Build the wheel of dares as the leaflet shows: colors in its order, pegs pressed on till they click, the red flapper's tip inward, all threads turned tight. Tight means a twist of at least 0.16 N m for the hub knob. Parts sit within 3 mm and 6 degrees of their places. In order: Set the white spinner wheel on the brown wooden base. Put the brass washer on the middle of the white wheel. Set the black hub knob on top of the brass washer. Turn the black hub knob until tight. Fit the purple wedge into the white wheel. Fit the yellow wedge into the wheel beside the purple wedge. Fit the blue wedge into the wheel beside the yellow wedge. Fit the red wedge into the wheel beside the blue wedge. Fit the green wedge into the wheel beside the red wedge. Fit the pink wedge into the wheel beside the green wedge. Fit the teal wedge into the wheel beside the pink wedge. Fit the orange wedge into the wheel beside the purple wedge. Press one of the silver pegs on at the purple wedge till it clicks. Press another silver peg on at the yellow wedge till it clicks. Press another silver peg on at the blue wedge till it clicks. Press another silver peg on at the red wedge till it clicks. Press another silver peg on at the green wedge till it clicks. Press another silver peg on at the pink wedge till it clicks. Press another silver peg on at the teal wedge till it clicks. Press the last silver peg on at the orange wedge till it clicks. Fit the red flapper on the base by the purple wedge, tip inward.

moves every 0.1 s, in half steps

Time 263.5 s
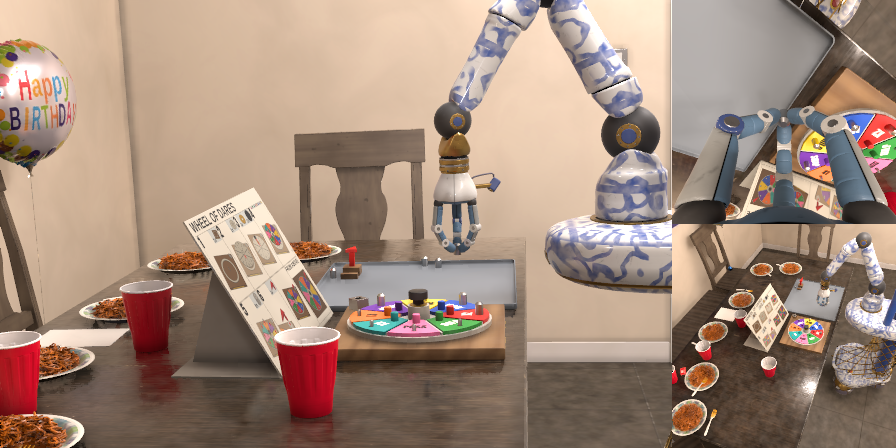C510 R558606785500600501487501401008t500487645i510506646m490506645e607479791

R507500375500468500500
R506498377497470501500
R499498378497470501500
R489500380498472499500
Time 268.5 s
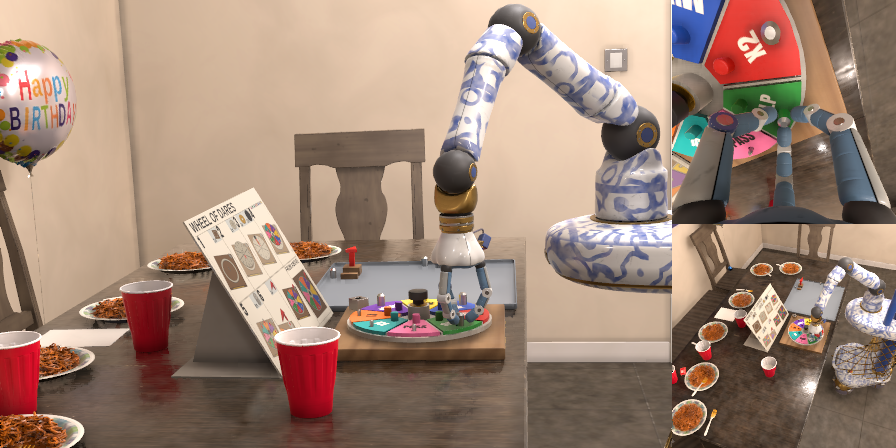C510 R548623712500600500536500407020t500482645i516509646m485509646e584501756

Rt500498501i502501501m497501501
Rt500498501
Ri502501500
hold
Rt500499500
R499496502
R499492502
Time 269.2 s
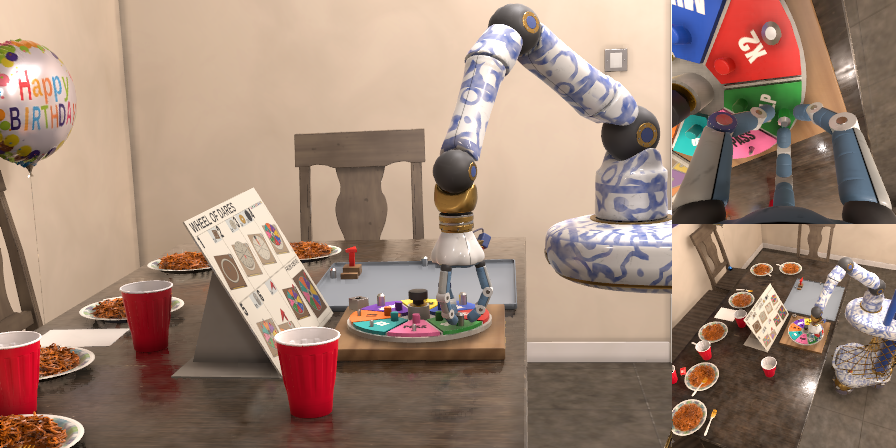C510 R548623712500600500536500407025t500479646i518510646m482510646e584501756

R500486500
R500482500
R498472504
R498456510
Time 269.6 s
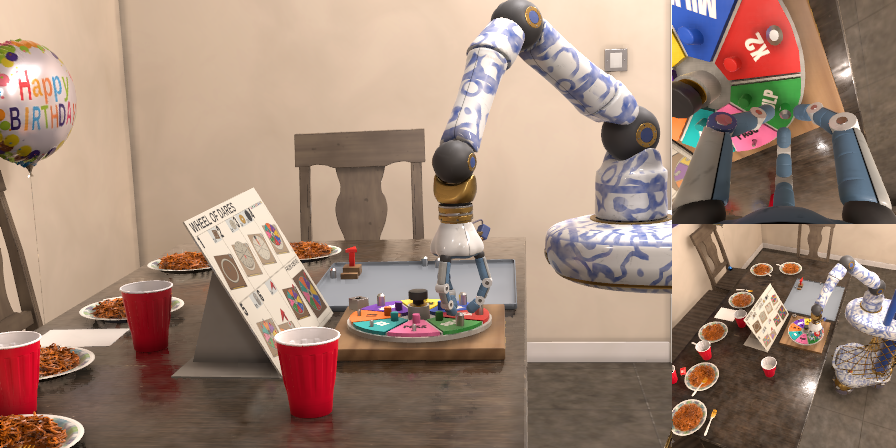C510 R548619712500600500536500407025t500479646i518510646m482510646e585499757

R491450529
R479454554
R474462567
R474470565
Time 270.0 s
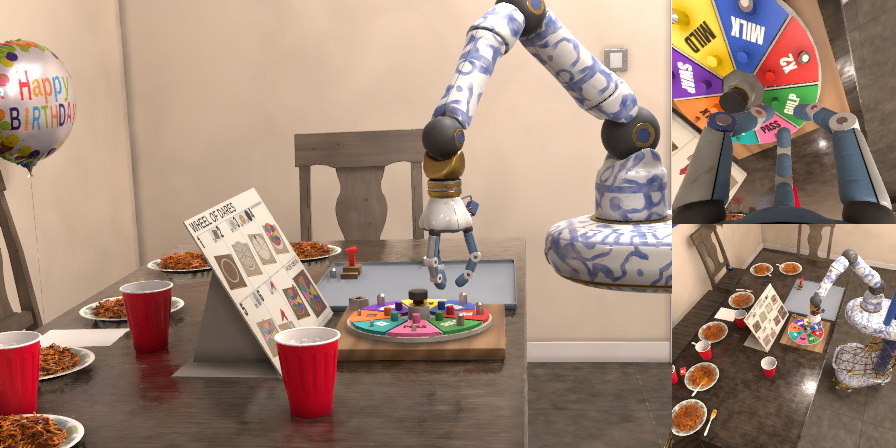C510 R544608724500600499536500407025t500479646i518510646m482510646e589493766

R482478549
R492490523
R497498505
hold
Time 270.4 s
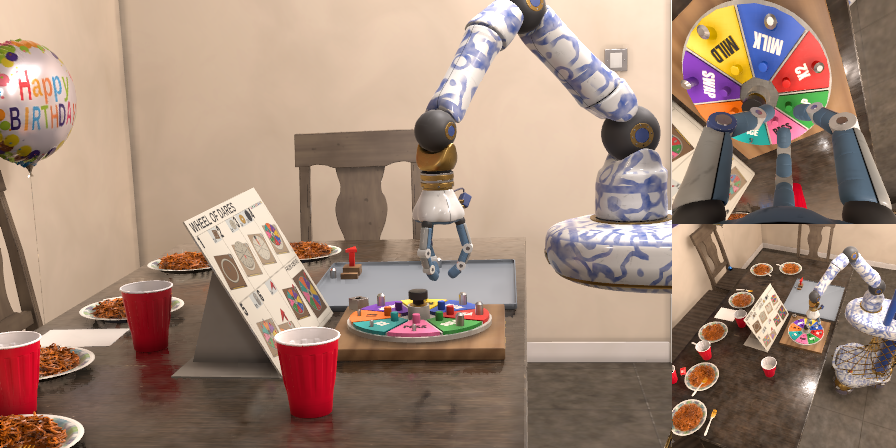C510 R542606728500600500536500407025t500479646i518510646m482510646e589491770

hold
B501496500
B506485500
B512471500
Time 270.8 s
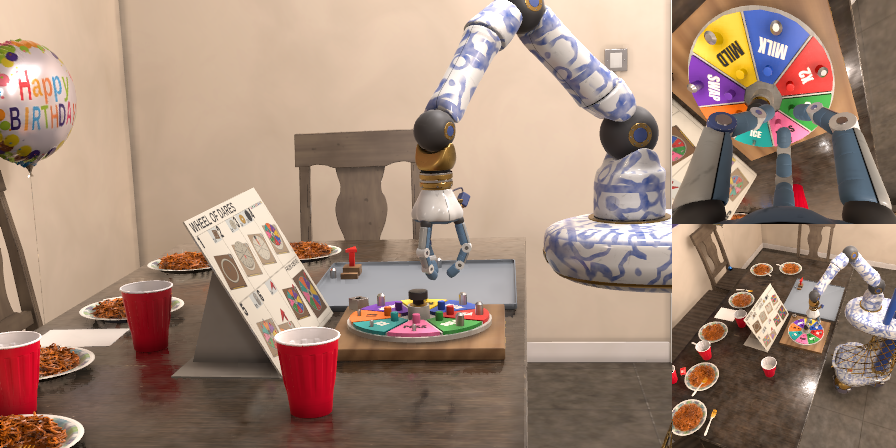C510 R542606732500600500536500407025t500479646i518510646m482510646e589491772

B516459500
B518453500
B519452500
B517457500
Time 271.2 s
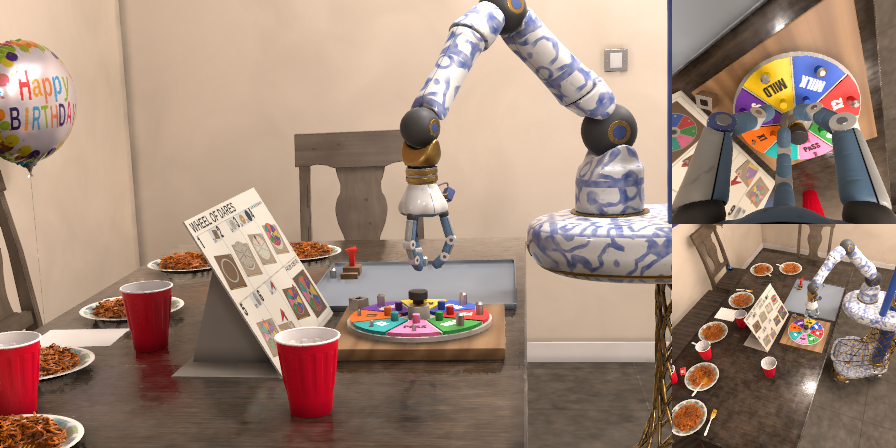C510 R537606753500600500536500407025t500479646i518510646m482510646e584491792

B513468500
B507483500
hold
hold
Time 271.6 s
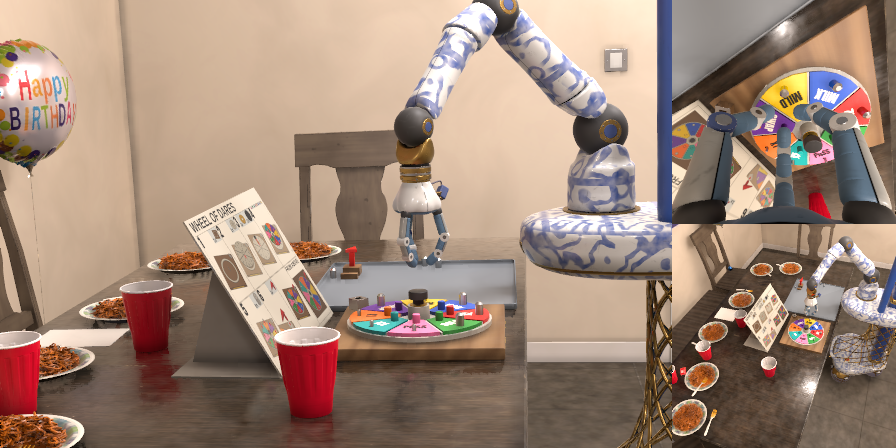C510 R536606760500600500536500407025t500479646i518510646m482510646e582491801

hold
hold
hold
R492500523500504500500m499501500
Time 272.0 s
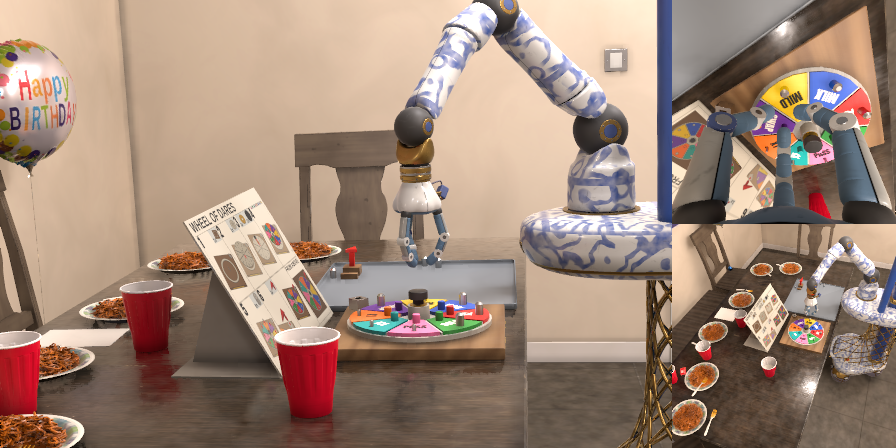C510 R535606760500600500536500407025t500479646i518510646m482510646e582491801

R481500551500508500500
R470500579500512500500
R463500595500516500500
R458500611500522500500
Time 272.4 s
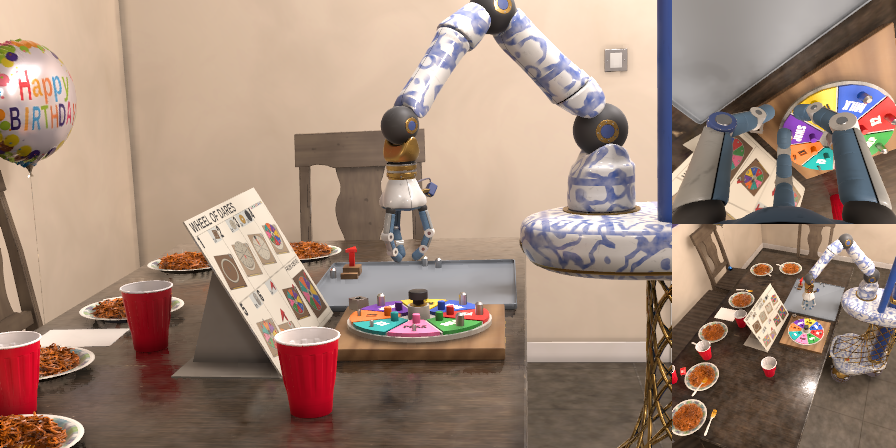C510 R529607778500600500526500403026t500479646i518510646m481511646e582490808

R454498620500528500500
R455498622500532500500
R454500624500532500500
R453500621500534500500
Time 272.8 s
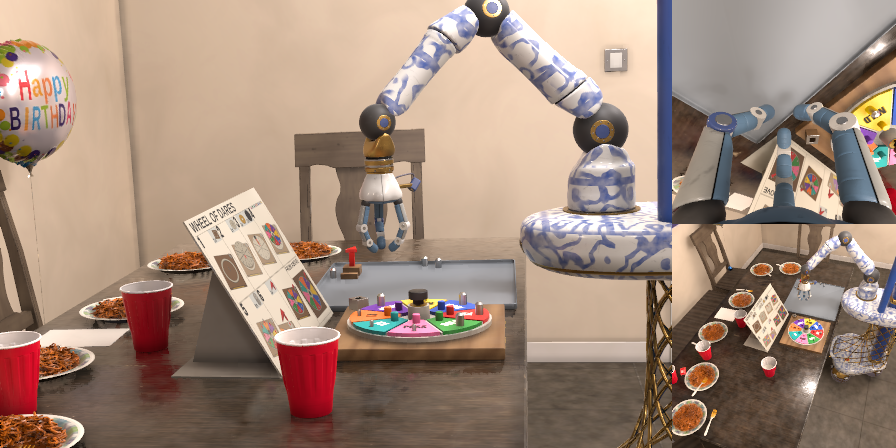C510 R521606801500600499506499400026t500479646i518510646m481511646e581491820

R453500621502536501500
R453500621502536501500
R455500622502534501500
R455500622500534500500
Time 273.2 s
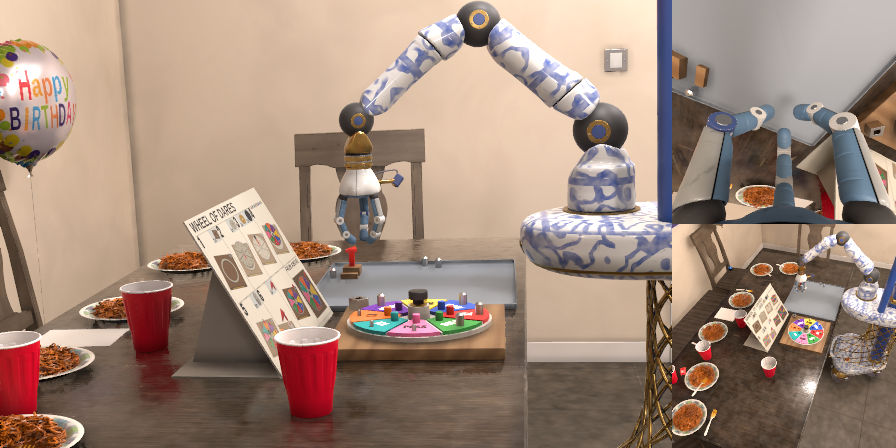C510 R510606830500600500477500403026t500479646i518510646m481511646e578496830

R453500621500532500500
R453502621502530501500
R454506620502526501500
R458522611501522503500
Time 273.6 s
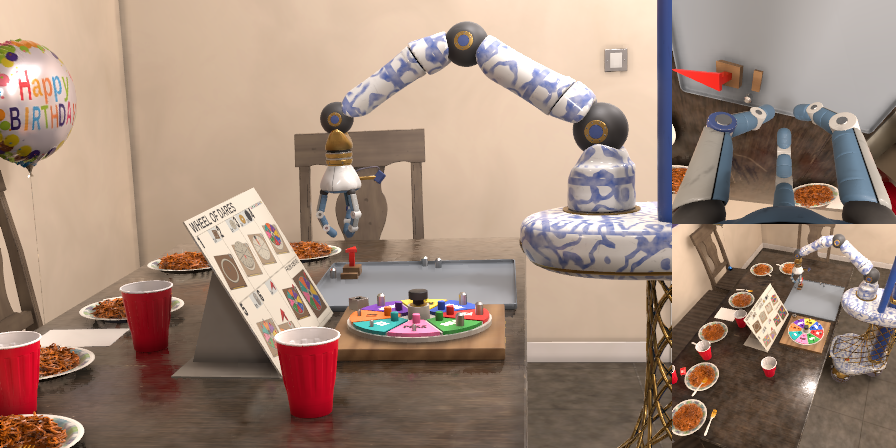C510 R502607853501600499459500409026t500479646i518510646m481511646e572507840

R463544600501518503500
R471560573
R482564544
R491556520502500501500
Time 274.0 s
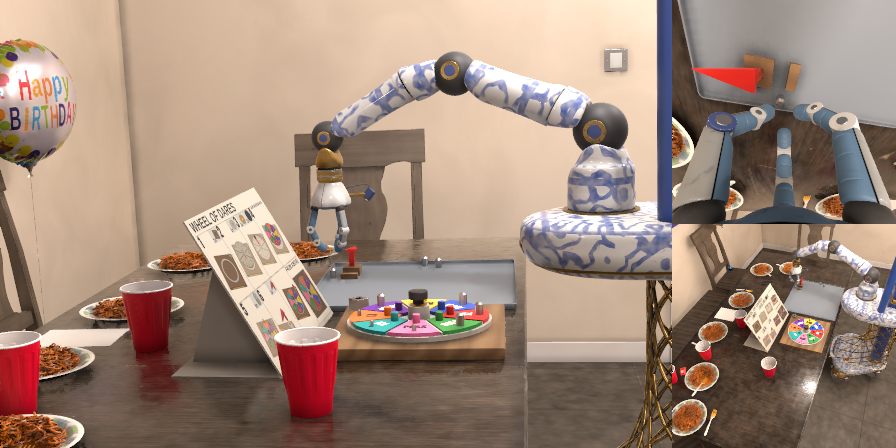C510 R496620870500600499452500412026t500479646i518510646m481511646e567522847

R497544505
R498526499
hold
hold
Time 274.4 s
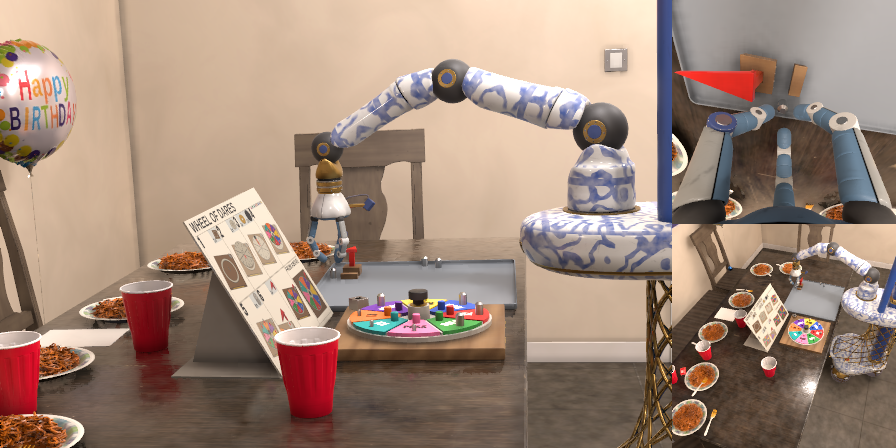C510 R496624871500600500452500412026t500479646i518510646m481511646e565526848

hold
R500480500500486500500
R498464499500470500500
R493476501499454502500
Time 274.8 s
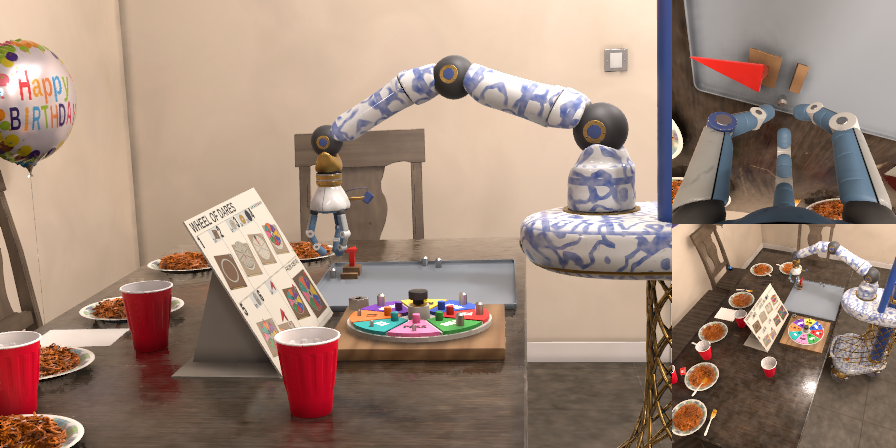C510 R495620870500600500466500406026t500479646i518510646m481511646e566524848

R486502502500448500500
R489520504500458500500
R496526500500472500500
R500518500
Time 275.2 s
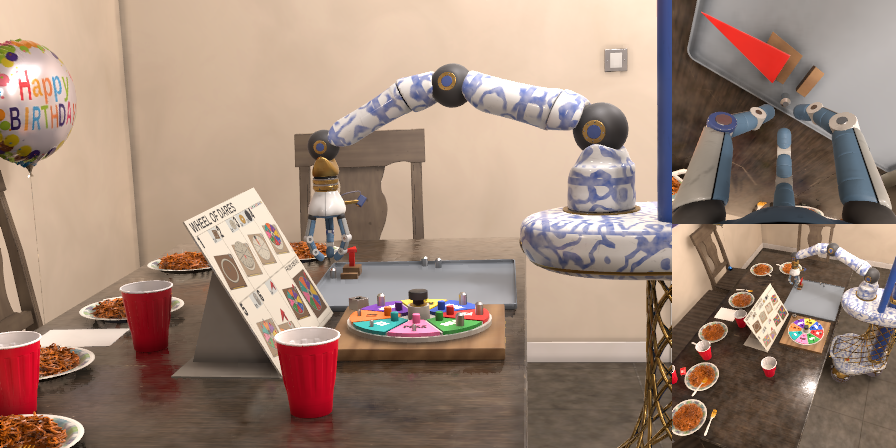C510 R493624871500600500493500400026t500479646i518510646m481511646e565529850

R500506500502496501500
hold
hold
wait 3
R499500502
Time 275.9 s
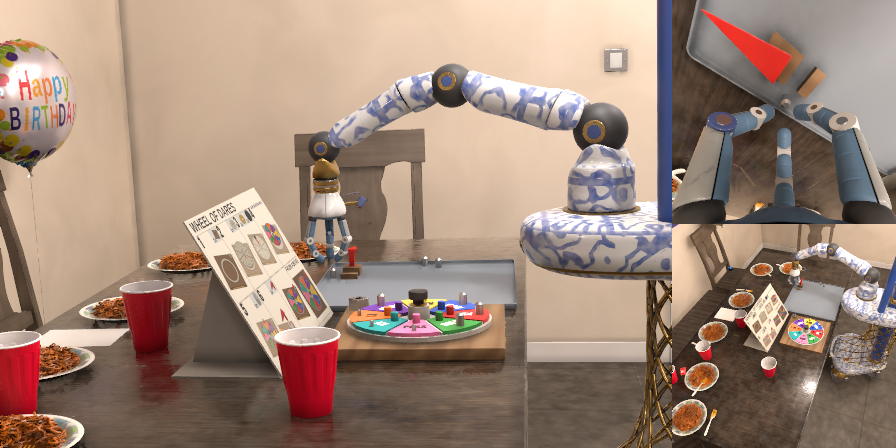C510 R493624871500600500493500400026t500479646i518510646m481511646e565529850

hold
hold
hold
R504504500500518500500t500501500i499499500m501499500
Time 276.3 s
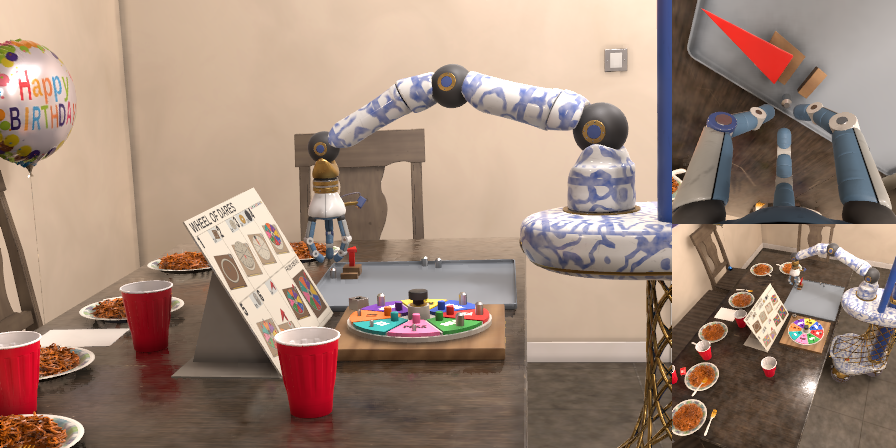C510 R493624871500600500492500400026t500479646i518510646m481511646e565529850

R509510500498534499500t500504499i495497498m506497498
R509514500500536500500t500501500i499500500m501499500
R506514501500528500500t500503499i496498498m504497498
R504514500500516500500t500500501i501501501m499500501
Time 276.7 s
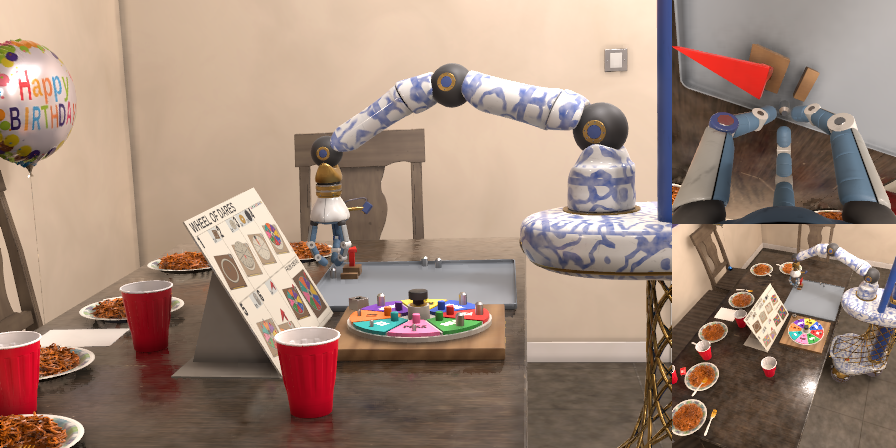C510 R495627871500600500469500405019t500482646i515509645m485508645e565528849

R500516500t500502499i498499499m502499499
R500518500t500505498i494497498m506497498
R500516500500500500500t500499500i501501501m499501501
R501512498
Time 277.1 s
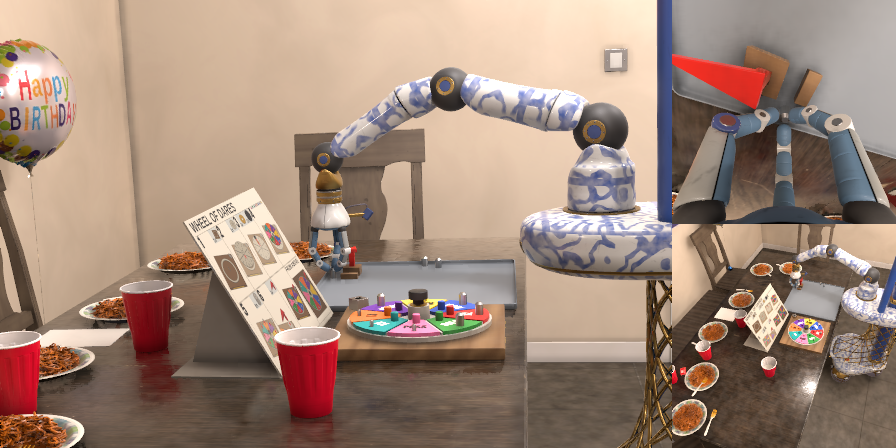C510 R495631871500600500468500405016t500483645i514508645m487508645e564531849

R501508498t500499502i502501502m499501502
Rt500503501i498498501m503498501
Rt500504500i496498500
Rt500505500i496497500m504497500
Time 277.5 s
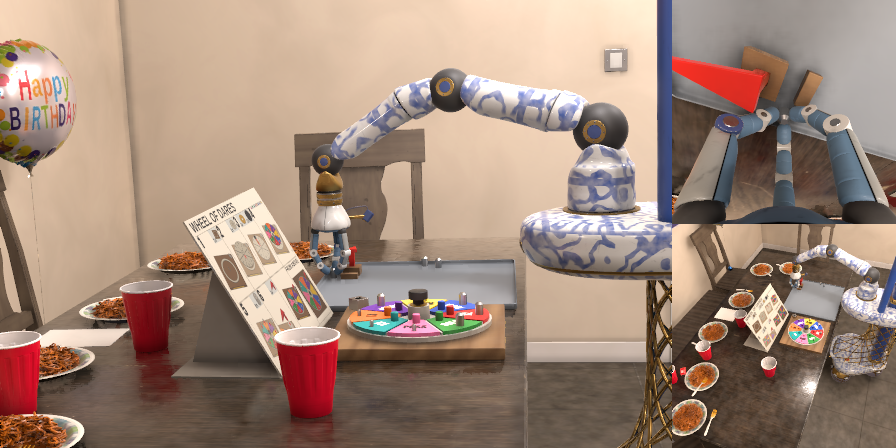C510 R495632871500600500468500405013t500485647i513508647m487507647e564531849

Rt500502499i497499499m503498498
Rt500505498i494496497m507496496
Rt500506497i492495495m509495495
Rt500506497m508496496
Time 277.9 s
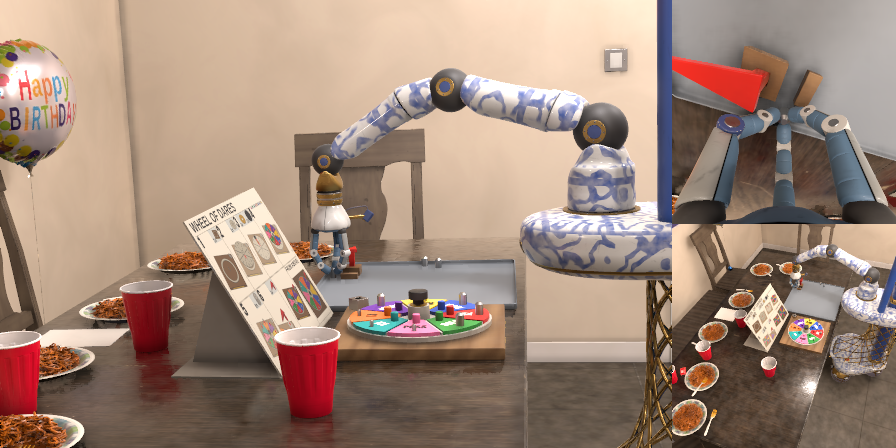C510 R495632871500600500468500405010t500486646i512507646m489506646e564531849

Ri493496496
Rm507496496
hold
hold
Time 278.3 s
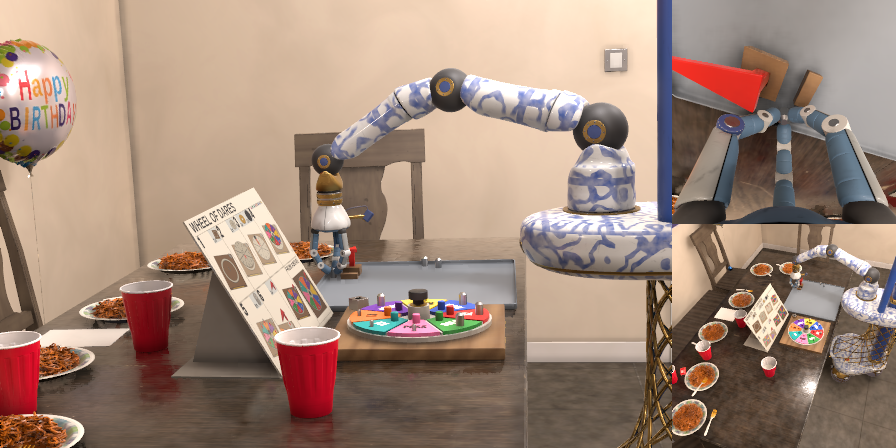C510 R495632871500600500468500405010t500487646i512507646m489506646e564531849

R500494500
R500490500
R500492500
hold
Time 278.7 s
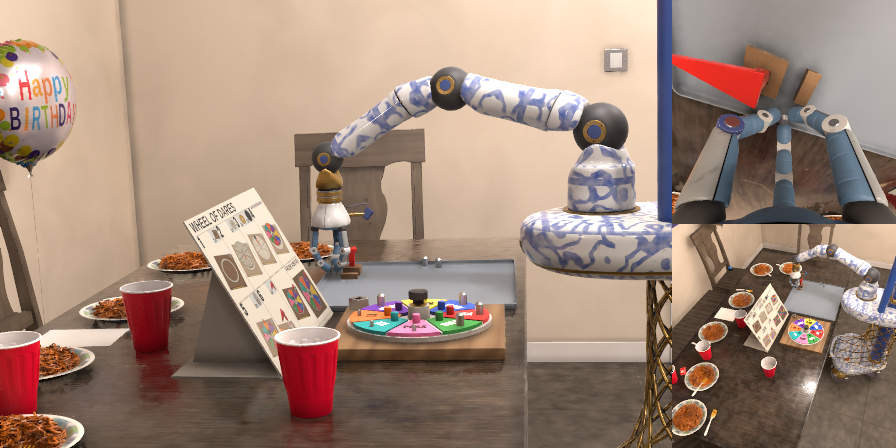C510 R495630871500600500468500405010t500487646i512507646m489506646e564530849

hold
R500494500
R500490500
R500484500
R500478500
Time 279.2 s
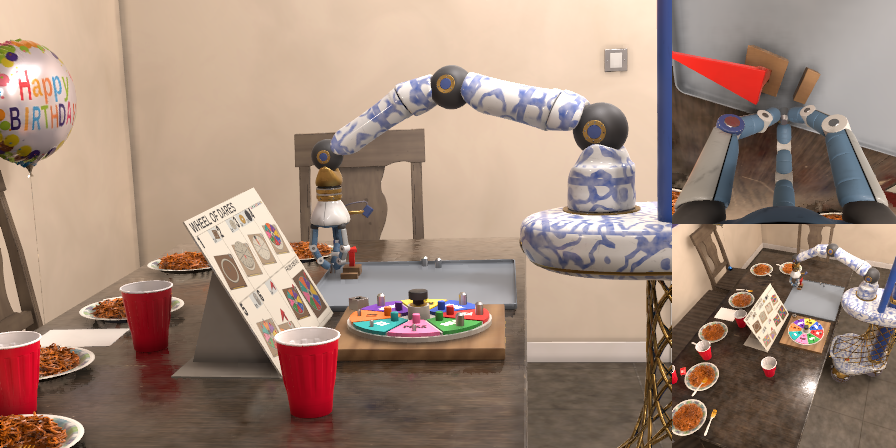C510 R495628871500600500468500405010t500487646i512507646m489506646e565529849

R500458500
R502438496
R507424475
R513422449
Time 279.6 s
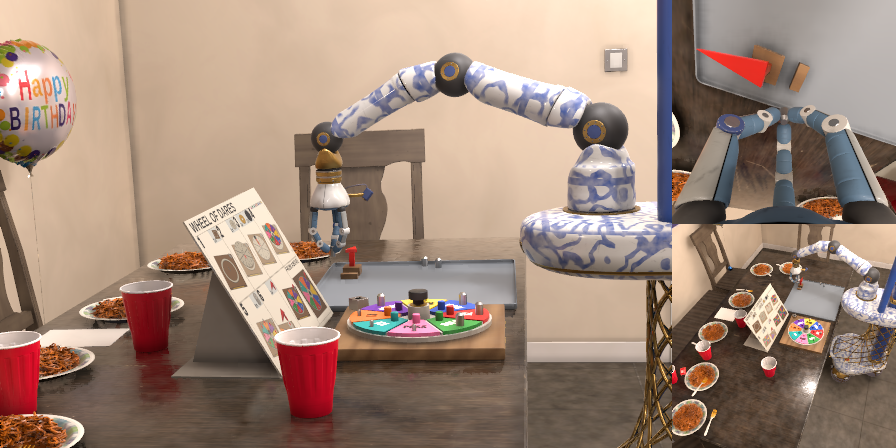C510 R495617869500600500468500405010t500487646i512507646m489506646e567521848

R519436416
R524456390500498500500
R528478376498496499500
R530492373499496497500
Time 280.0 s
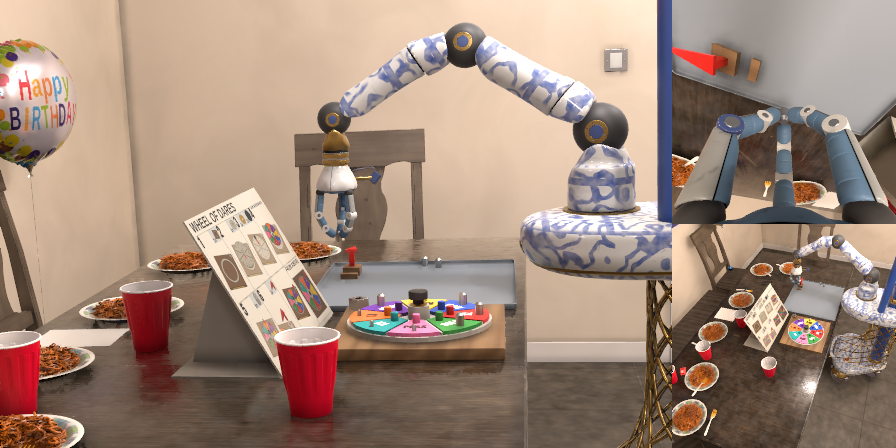C510 R500607848499600500469500405010t500487646i512507646m489506646e572506838

R528498372499496497500
R528500372499496497500
R528500372498496499500
R527500374500494500500
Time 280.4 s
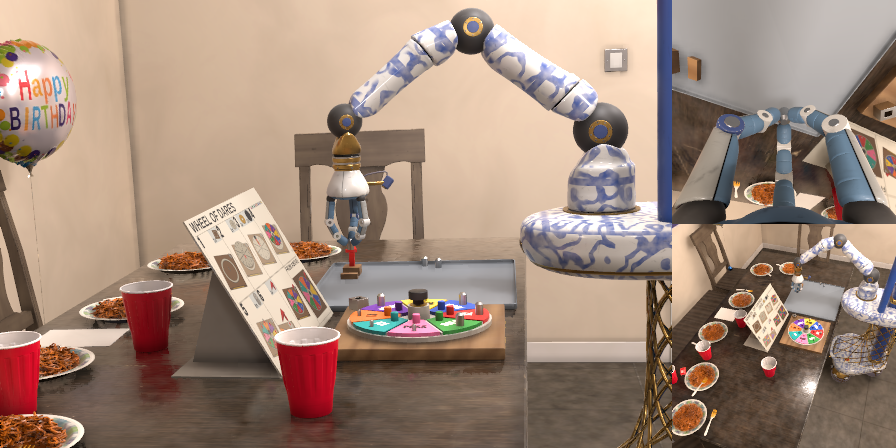C510 R505606820500600500472500404010t500487646i512507646m489506646e574499825

R530498373500494500500i492497496m506496497
R530498373498496499500
R527500374498496499500
R527500374499494497500
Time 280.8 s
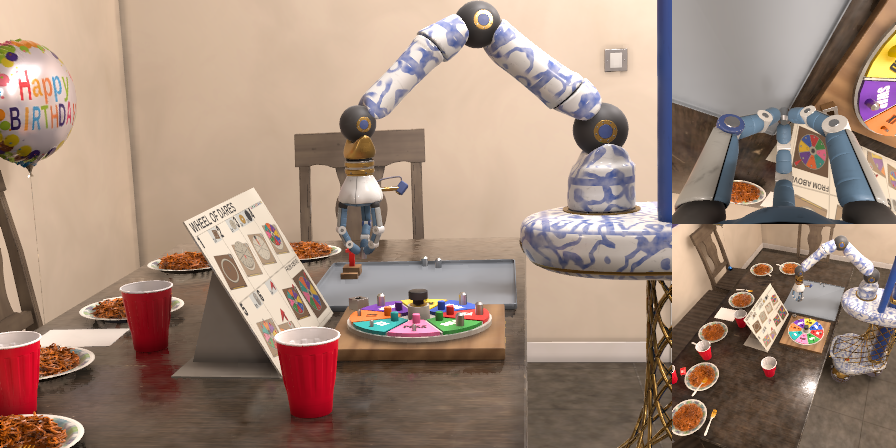C510 R510606796499600500475500403010t500487646i511507646m489506646e575497813

R527500374500494500500
R527498374500494500500
R527498374
R530500373498496499500
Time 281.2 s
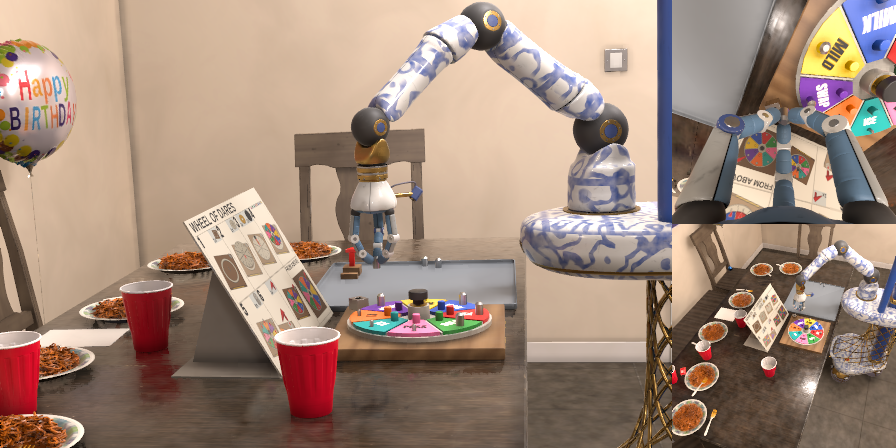C510 R516606766500600501479501402010t500487646i511507646m489506646e575498799

R530500373498494499500i494495496
R527500374
R526500376499496502500
R527500374499496502500
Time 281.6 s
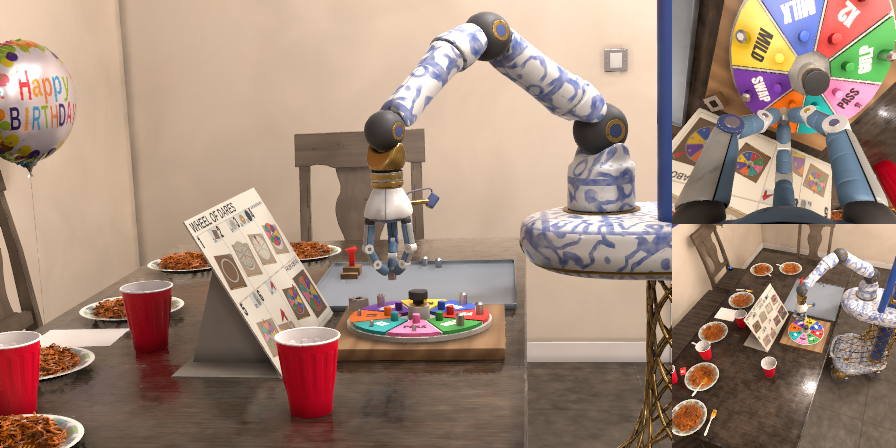C510 R522606738500600500482500402010t500487646i512507646m489506646e576504785

R527504378
R525512388498498499500
R520524408
R516532428
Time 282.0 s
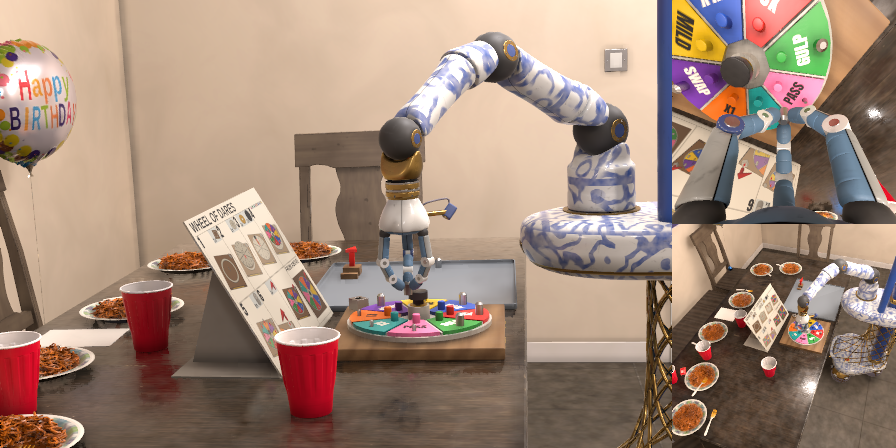C510 R527609715501600500484501401010t500487646i512507646m489506646e576515770

R511536452
R505534474
R502520490
R499506497
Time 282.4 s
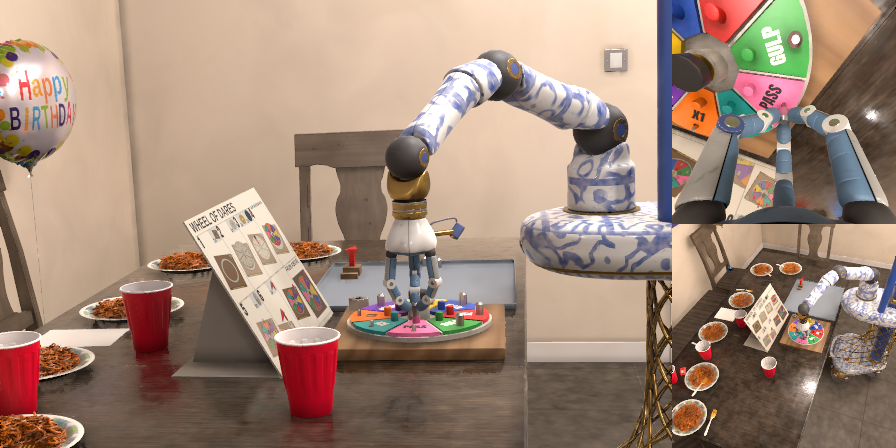C510 R528615707501600500484500401010t500487646i512507646m489506646e576522765

hold
hold
hold
R499504502
R497510501
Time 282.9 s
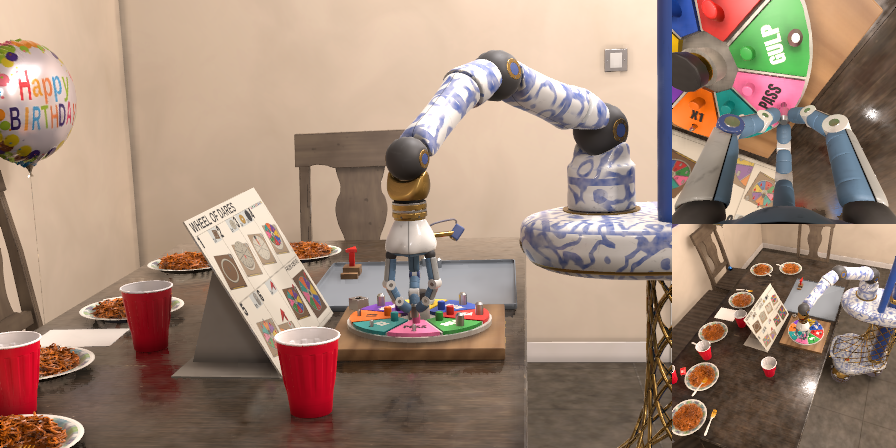C510 R528616707500600500484500401010t500487646i512507646m489506646e576522765

R498512499
R500512500
R500512500
R500510500
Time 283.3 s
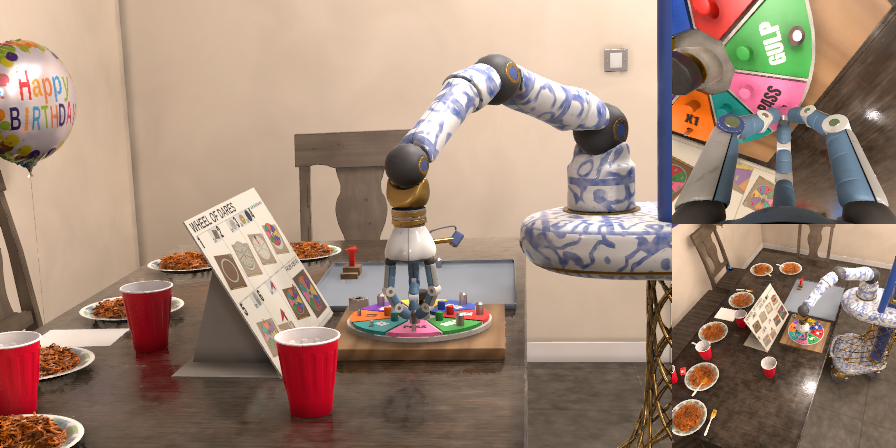C510 R528619707500600500484500401010t500487646i512507646m489506646e576524764

R500510500
R500510500t500506497i493497497
R500508500
hold
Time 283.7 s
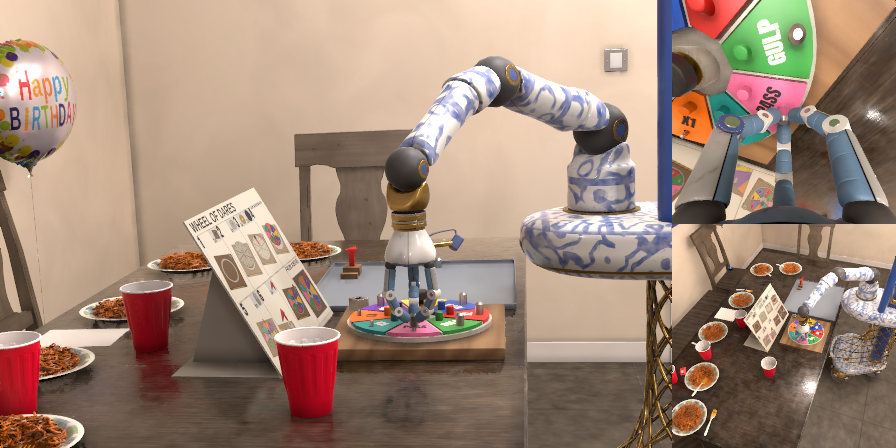C510 R528620707500600500484500401010t500487646i512507646m489506646e576524764

hold
hold
R500508500t500511495i487492493m513492493
R500514500t500517490i479487486m521488485
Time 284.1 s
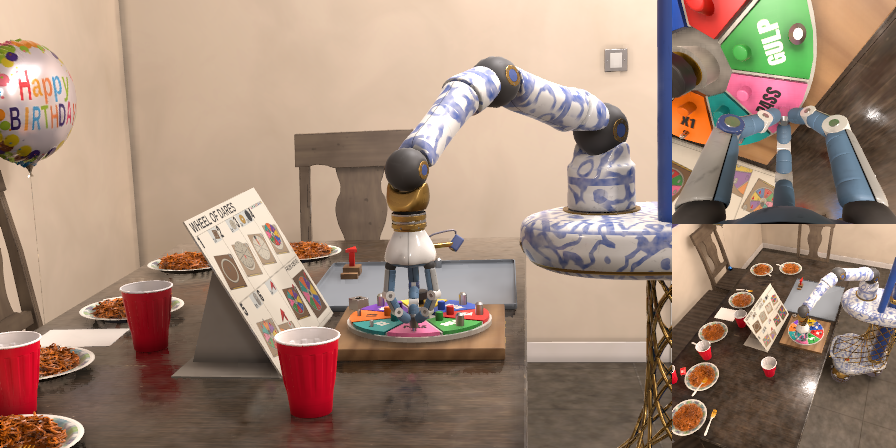C510 R527621707500600500484500401009t500488646i511507646m489506646e576525764

R500518500t500519488i477486483m524486482
R500518500
Rm523487483
Rm523487484
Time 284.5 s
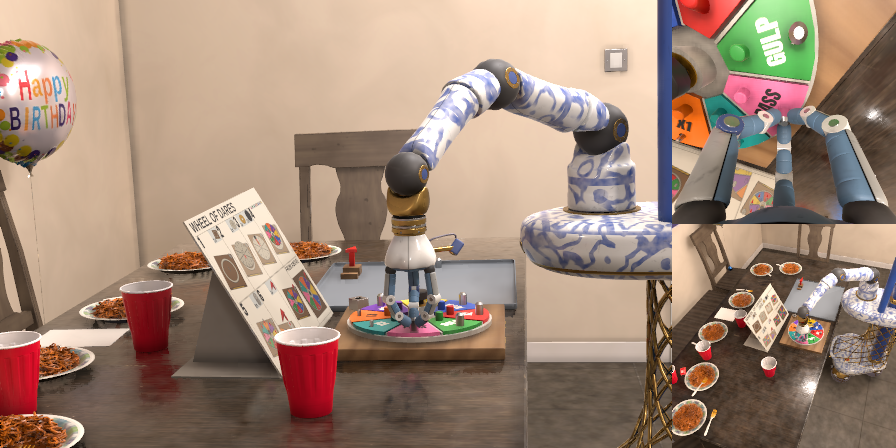C510 R527623707500600500484500401008t500488645i511507645m490506645e575526764

R500502500
R500494500
R500494500
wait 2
R500500500
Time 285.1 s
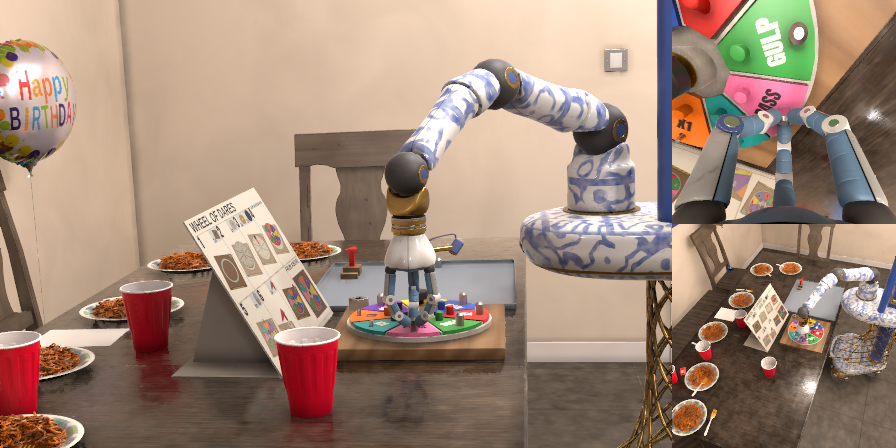C510 R527622707500600500484500401008t500488645i511507645m490506646e575526764

R500506500t500514492i483489488m518489488
Rt500505498i494496497m506496497
Rt500499500i501500500m499500500
Rt500499500i501501500m499501500
Rt500499500i501501500m499501500
